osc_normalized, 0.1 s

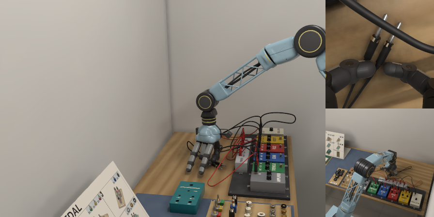R 757 -65 9, -4 3 -100, 22 97 2, 10, tips 0 -19 158, 30 125 157, 0 15 160, -30 125 156. Base. Camera 241 1500 722, 41 -87 -27, -91 -41 -5

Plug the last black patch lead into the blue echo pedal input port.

[-0.009, 0.000, -0.004, 0.006, -0.014, -0.055, 0.85, 0.000, 0.000, 0.000, 0.000, 0.000, 0.000, 0.000, 0.000, 0.000, 0.000, 0.000, 0.000, 0.000, 0.000, 0.000]
